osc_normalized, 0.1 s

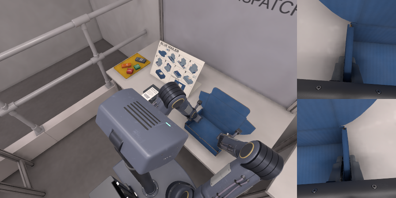R 505 -123 831, 53 -1 -85, -2 -100 0, 13. L 507 125 822, 50 -1 -87, -2 -100 0, 9. Base. Camera -48 -148 1831, 33 50 -80, 76 -65 -9

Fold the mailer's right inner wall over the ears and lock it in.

[0.000, 0.000, -0.023, 0.000, 0.004, -0.001, 0.80, 0.000, 0.000, 0.000, 0.000, 0.000, 0.000, 0.88, 0.000, 0.000, 0.000]
